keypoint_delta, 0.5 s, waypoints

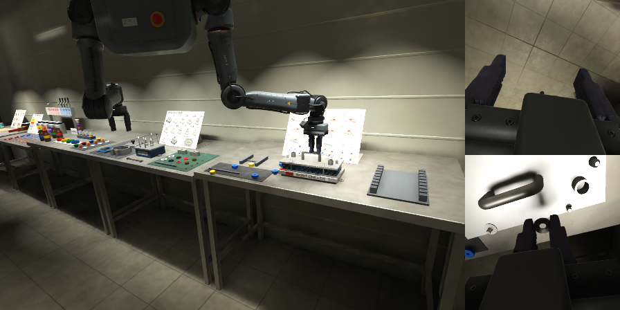R 345 359 1116, -1 100 -1, 76 0 -65, 21. L -634 245 1401, 0 100 0, 94 0 -33, 94. Base. Camera 505, -2 30 95, 100 8 0

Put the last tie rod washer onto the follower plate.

R527501466520500488483500510 L500500501499499497500500500 B500500500
